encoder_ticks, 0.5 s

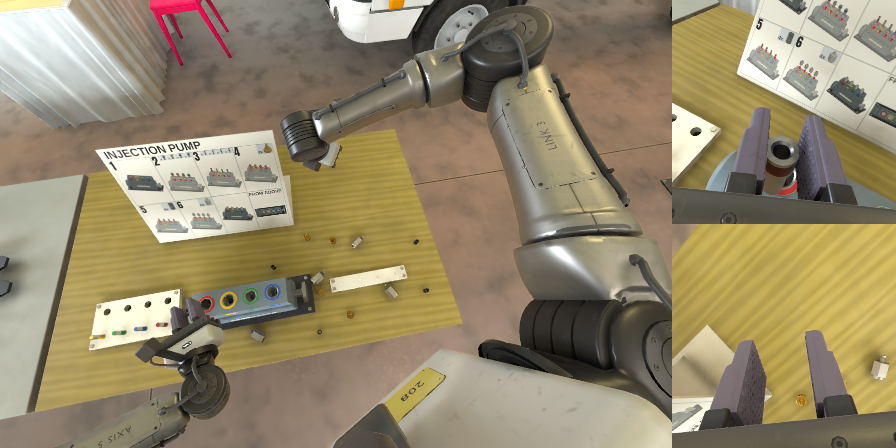R joints 97 36 -116 103 67 -86 -49, 553 -240 267, 24 -42 -87, -86 -50 0, 33. L joints 68 53 -123 136 -34 -90 -68, 413 217 228, 97 -3 -24, -3 -100 0, 23. Torso joints 441. Base. Camera 207 -33 785, 31 -22 -93, -57 -82 0
3147,2455,733,3221,2812,1069,1493,33,2818,2647,647,3596,1657,1019,1276,23,441,0,0,2048

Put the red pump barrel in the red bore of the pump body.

3147,2455,733,3222,2812,1069,1492,33,2803,2633,627,3537,1528,1057,1307,0,441,0,0,2048
